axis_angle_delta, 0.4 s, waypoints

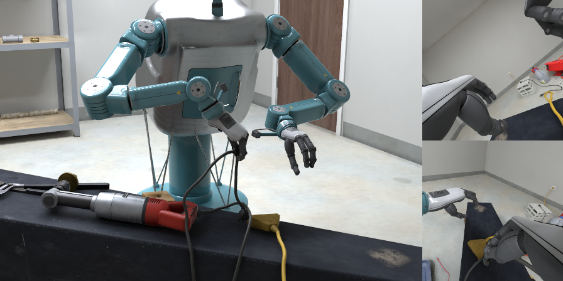R 548 -95 609, -29 35 -89, 94 28 -20, 0, tips 13 39 125, 20 41 122, 3 52 127. L 622 70 566, 57 -10 -81, -82 1 -58, 50, tips 15 -15 124, 21 -79 126, 4 -79 125. Camera 1962 -900 1101, -86 43 -27, 45 89 0

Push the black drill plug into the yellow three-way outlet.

right position: -0.3 0.8 -0.1; rotation: 0.23 0.24 -0.94 4.4; thumb: 1.3 5.6 -4.3; index: -0.5 -3.0 -2.4; middle: 0.3 -2.6 -1.6
left position: 0.1 -0.4 0.0; rotation: -0.64 0.30 0.70 4.1; gripper: 5.0; thumb: 0.0 0.0 0.0; index: 0.0 0.0 0.0; middle: 0.0 0.0 0.0
